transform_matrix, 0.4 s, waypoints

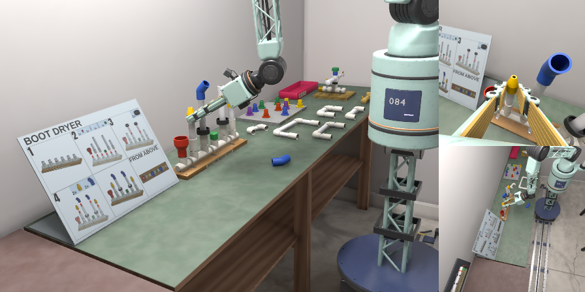R 562 -625 202, 21 -83 -51, -97 -25 0, 29. Base. Camera 1804 311 650, -78 -53 -34, -54 84 -6
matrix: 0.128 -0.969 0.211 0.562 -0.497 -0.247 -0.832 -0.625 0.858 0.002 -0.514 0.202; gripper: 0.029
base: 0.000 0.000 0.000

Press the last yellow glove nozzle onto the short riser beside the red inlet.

matrix: 0.129 -0.969 0.212 0.562 -0.498 -0.248 -0.831 -0.625 0.858 0.002 -0.514 0.192; gripper: 0.000
